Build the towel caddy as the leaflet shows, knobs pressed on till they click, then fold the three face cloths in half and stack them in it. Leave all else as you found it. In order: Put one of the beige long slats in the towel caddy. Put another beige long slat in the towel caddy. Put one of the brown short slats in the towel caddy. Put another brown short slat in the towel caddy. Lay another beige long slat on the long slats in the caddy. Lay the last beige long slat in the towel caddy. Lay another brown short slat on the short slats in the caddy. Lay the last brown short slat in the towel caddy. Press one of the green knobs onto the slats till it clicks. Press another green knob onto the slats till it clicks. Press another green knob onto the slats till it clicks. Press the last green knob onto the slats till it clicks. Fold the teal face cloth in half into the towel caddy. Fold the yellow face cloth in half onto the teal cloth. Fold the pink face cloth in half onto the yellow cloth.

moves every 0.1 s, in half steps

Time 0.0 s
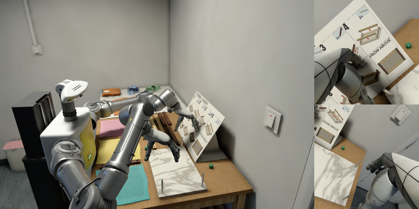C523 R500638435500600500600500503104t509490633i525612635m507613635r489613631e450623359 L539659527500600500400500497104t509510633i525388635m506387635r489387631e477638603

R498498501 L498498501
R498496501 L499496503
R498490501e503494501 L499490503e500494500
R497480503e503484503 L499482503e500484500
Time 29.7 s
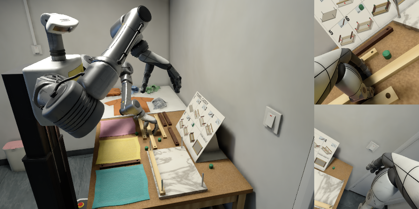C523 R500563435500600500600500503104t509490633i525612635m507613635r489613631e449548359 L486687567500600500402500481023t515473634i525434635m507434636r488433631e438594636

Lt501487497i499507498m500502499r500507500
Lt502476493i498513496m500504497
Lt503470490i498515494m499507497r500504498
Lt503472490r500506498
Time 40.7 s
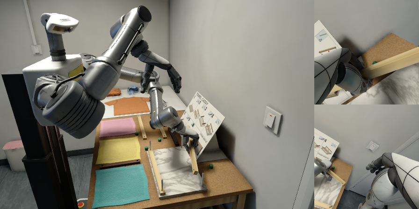C523 R500563435500600500600500503104t509490633i525612635m507613635r489613631e449547359 L538665482500600498401500485000t518454632i524445635m506449633r489445630e486591562

L473498497500496500500t502480491r500501500
L469498496500496500500t502480491m500504498
L463498496500496500500t502480491
L458496496501496502500t502480492r500502499
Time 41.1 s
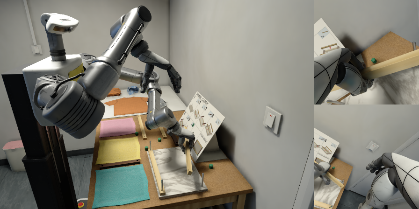C523 R500563435500600500600500503104t509490633i525612635m507613635r489613631e449547359 L532665481501600498402500482000t518454632i526446635m506449633r489445631e486592562

L454496495503496501500t502480492e499502492
L453498493502494499500t502480491e500502487
L453500493502494499500t503480491i494519490r500501500
L455504493501494502500t503479491i494520490
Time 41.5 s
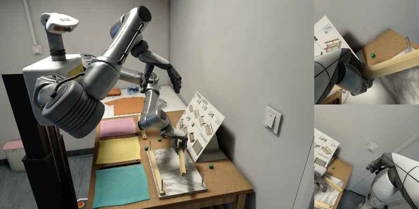C523 R500563435500600500600500503104t509490633i525612635m507613635r489613631e449547359 L523665479501600499402501479000t518454632i526446635m506450633r489445630e485593561

L462506494t503480491
L473512497500498506500t503479491
L483514500499498509500t503479491
L490516501497498510500t503479491
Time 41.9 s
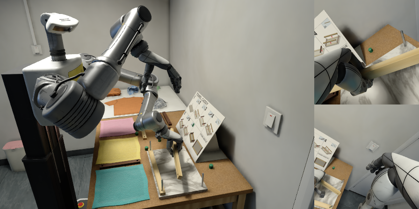C523 R500563435500600500600500503104t509490633i525612635m507613635r489613631e450547359 L517667478497600499403497476000t518454632i524446635m506450633r489446630e484596560

L494518502497500510500t503479491
L497520503497500510500t503479491
L499520503497500510500t503479491
L501522502497500510500t503479491e499506496
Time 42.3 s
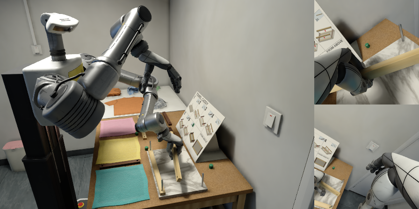C523 R500563435500600500600500503104t509490633i525612635m507613635r489613631e450547359 L516672478490599497403489476000t518454632i524446635m506450633r489446630e484599560

L501522502497500510500t503479491
L501520502497500510500t503479491
L499520503497500510500t503480491i495521489
L499520503497500510500t503480491r500500501
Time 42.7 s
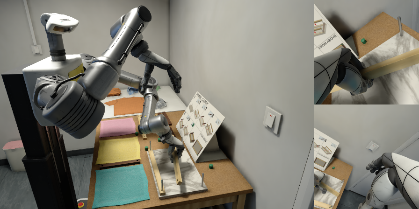C523 R500563435500600500600500503104t509490633i525612635m507613635r489613631e450547359 L517677478483598496404482477000t518454632i525446635m506450633r489446630e483600560

L499518503496500508500t503480491i495521489
L499516503498500507500t503479491r500501500
L498512501499500504500t503480491r500503499
L498508501499500503500t503480491
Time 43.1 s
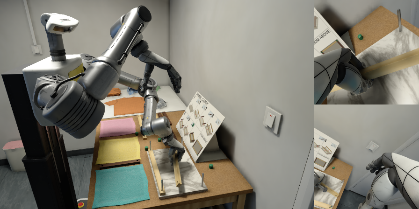C523 R500563435500600500600500503104t509490633i525612635m507613635r489613631e450547359 L517681478477597494406477477000t518454632i525446635m506450633r489445631e482602560

L499504503t503480491
Lt503480491i494521489
L499498503500500500500t503480491
Lt503480491
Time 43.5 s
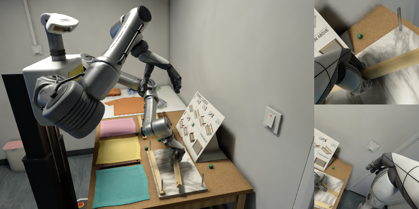C523 R500563435500600500600500503104t509490633i525612635m507613635r489613631e450547359 L517682478477597494406476477000t518454632i525447635m506450633r489446631e482603560

Li494521489
Lt502490496i496511495m500502499r500501500
Lt500500501i500501500m500501500r500501500
Lt500501500i501500500m500499500r500499500
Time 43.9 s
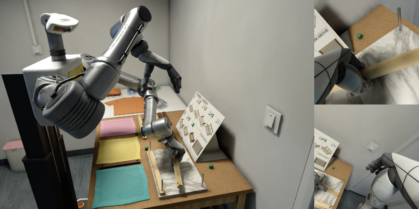C523 R500563435500600500600500503104t509490633i525612635m507613635r489613631e450547359 L517682478477597494406476477000t518455632i525446635m506450633r489446631e482603560

Li501500500
Lt500500499i500500499m500498500r500498500
Lt500501500m500498500r500498500
Lt499505500i500495499m500494500r500495500
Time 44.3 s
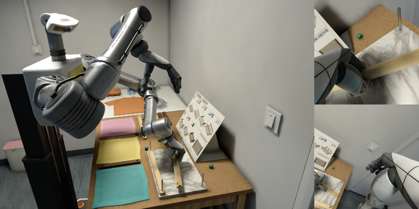C523 R500563435500600500600500503104t509490633i525612635m507613635r489613631e450547359 L517682478477597494406476477000t518456632i526444635m506448633r489444631e482603560

Lt498511501i500486499m500488501r500490499
Lt497516502i499481499m500484502r500491499
Li499487500m501485501r500488500
Li499495501m501490501r500491500
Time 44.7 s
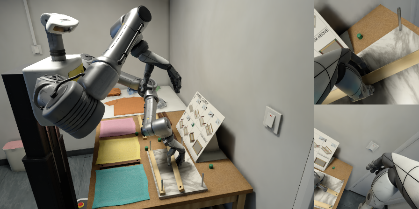C523 R500563435500600500600500503104t509490633i525612635m507613635r489613631e450547359 L517682478477597494406476477026t515471634i525427634m506431635r489432631e482603560

Lm501496501r499492500
Lt500500499r500497500
Lt500499500i500501500r500500501
hold
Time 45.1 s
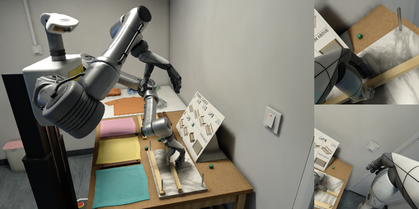C523 R500563435500600500600500503104t509490633i525612635m507613635r489613631e450547359 L517681478477597494406476477030t515473634i525427635m507427636r489425631e482603560

hold
Lr500501500
hold
L501496502
L505494502
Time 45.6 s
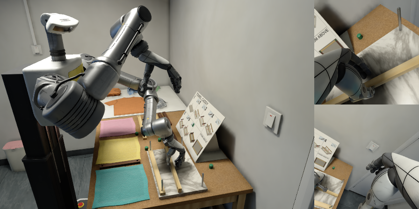C523 R500563435500600500600500503104t509490633i525612635m507613635r489613631e450547359 L517681478477597494406476477030t515473635i525427635m507427636r489427632e482603560

L508494504
L508494504
L508496504
L508496504
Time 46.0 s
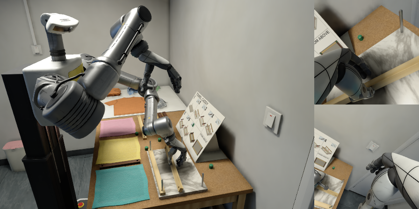C523 R500563435500600500600500503104t509490633i525612635m507613635r489613631e450547359 L518681478477597494406476477030t515473635i525427635m507427636r489427632e482602560

L507496502
L507496502
L505496502t500498500
L505496502
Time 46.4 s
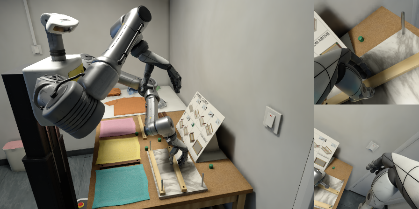C523 R500563435500600500600500503104t509490633i525612635m507613635r489613631e450547359 L521680479477597494406476477029t515473634i525427635m507427636r489427632e483602559

hold
L499498503
hold
hold
L496498501501502497500t500503500i500498501m500498500r500498500
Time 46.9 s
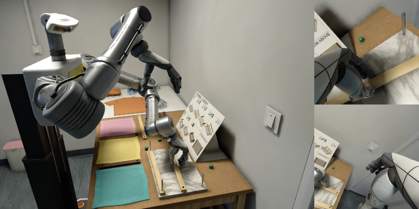C523 R500563435500600500600500503104t509490633i525612635m507613635r489613631e450547359 L521680479477597494406476477028t515471634i525427635m507427636r489427632e483602559

L496498499501504496500i500498501m500497500e502494495
L496498499502504493500i500498500
L494498500501504491500
L493498498501504491500
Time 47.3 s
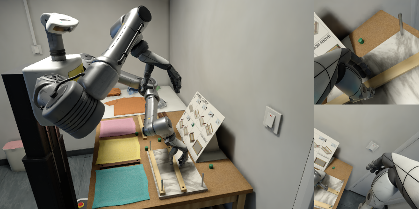C523 R500563435500600500600500503104t509490633i525612635m507613635r489613631e449547359 L521680478482598496404481480033t514474634i525425635m507424636r489425632e483601559

L494498500501504491500
L494498500501504491500
L494498500501504491500
L493498498501504491500
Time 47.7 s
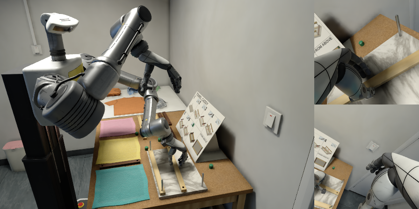C523 R500563435500600500600500503104t509490633i525612635m507613635r489613631e450547359 L520680478488599497402488482033t514474634i525425635m507424636r489425632e483601559

L493498498501506491500
L494498500503506490500
L496498499503504490500
L496498499501504491500
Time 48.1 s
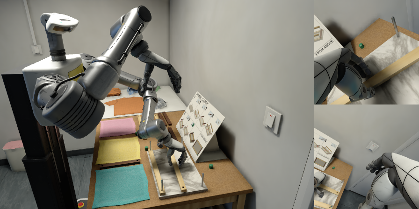C523 R500563435500600500600500503104t509490633i525612635m507613635r489613631e450547359 L520680478494600499401493485033t514474634i525425635m507424636r489425632e482602559

L494498500501504491500
L494500502501504491500
L494502500
L496506499501502496500
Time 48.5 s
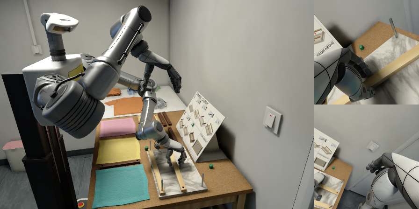C523 R500563435500600500600500503104t509490633i525612635m507613635r489613631e450547359 L519681477499600500401499488033t514474634i525425635m507424636r489425632e482603559

L498510501
L499512503500500500500
L499510503
hold
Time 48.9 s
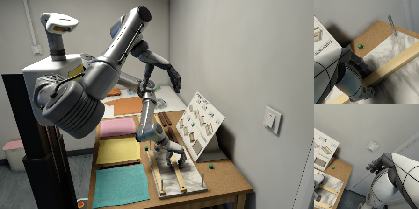C523 R500563435500600500600500503104t509490633i525612635m507613635r489613631e450547359 L519683477499600500401499488033t514474634i525425635m507424636r489425632e481605559

hold
hold
Lt501495500i500504500m500504500r500505500
Lt501493500i500505500m500506500r500506500
Li500505500r500506500
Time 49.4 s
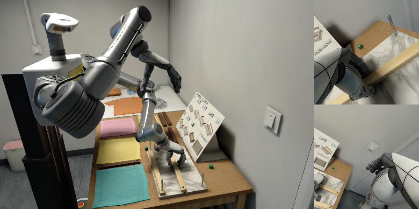C523 R500563435500600500600500503104t509490633i525612635m507613635r489613631e450547359 L519683477499600500401499488024t515469635i525429635m507429636r489430632e481605559

Lt500497499m500502499
Lt501487496i499507498m499504498r500504499
Lt502478492i498512496m499506497
Lt502474491i498514496m500507498r500505498
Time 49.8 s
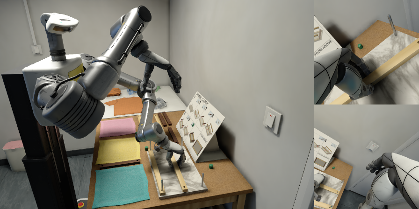C523 R500563435500600500600500503104t509490633i525612635m507613635r489613631e450547359 L519683477499600500401499488019t516466633i524431635m506431635r489432632e481605559

Lt502474490i498515495m500507498
Lt502473490
Lt502475491
Lt501478492i499513495
L498494501t501482494i499511496m500505498r500503499
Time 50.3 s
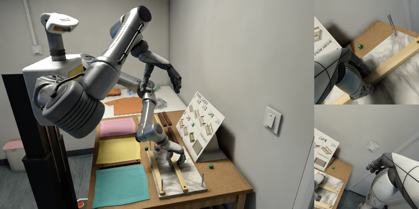C523 R500563435500600500600500503104t509490633i525612635m507613635r489613631e450547359 L519683477499600500401499488019t516466634i524431635m506431635r489432631e481605559

L498488501t501483495i499510497m500504498e506488498
L498478501t500484495i499509497
L499468503t500484495
L497458503t500484495r500502499
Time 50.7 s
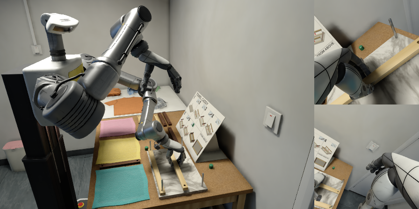C523 R500563435500600500600500503104t509490633i525612635m507613635r489613631e450547359 L519680477500600500401500488019t516466634i524431635m506431634r489432631e482602559

L497452503t500482494i499510497
L498442501t500481494i499511497r500503499e512468504
L498434501t500480493m500505498e514460504
L505428502t500480493r500503499e515456505
